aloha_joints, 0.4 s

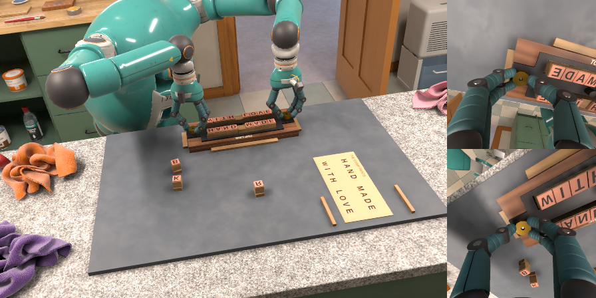R joints 115 78 -74 134 104 -86 61, 371 -177 921, 0 -1 -100, 93 36 0, 18, tips 0 -17 145, 12 17 146, -12 18 146. L joints 120 38 -77 75 -82 91 -60, 565 17 918, 1 0 -100, -56 -83 0, 17, tips 0 19 145, 12 -16 146, -12 -16 146. Torso joints 391. Base. Camera 1116 -920 1605, -52 61 -60, 80 60 -9
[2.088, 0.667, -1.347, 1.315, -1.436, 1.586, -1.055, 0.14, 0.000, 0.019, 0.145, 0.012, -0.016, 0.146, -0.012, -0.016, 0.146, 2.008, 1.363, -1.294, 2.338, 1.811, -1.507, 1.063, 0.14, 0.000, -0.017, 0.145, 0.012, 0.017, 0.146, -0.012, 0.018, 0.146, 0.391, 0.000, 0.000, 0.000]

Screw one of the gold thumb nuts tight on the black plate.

[2.066, 0.662, -1.308, 1.316, -1.462, 1.615, -1.957, 0.02, 0.000, 0.009, 0.141, 0.012, -0.008, 0.143, -0.012, -0.010, 0.144, 2.058, 1.369, -1.354, 2.336, 1.815, -1.477, 1.961, 0.02, 0.000, -0.008, 0.142, 0.012, 0.010, 0.144, -0.012, 0.014, 0.145, 0.391, 0.000, 0.000, 0.000]
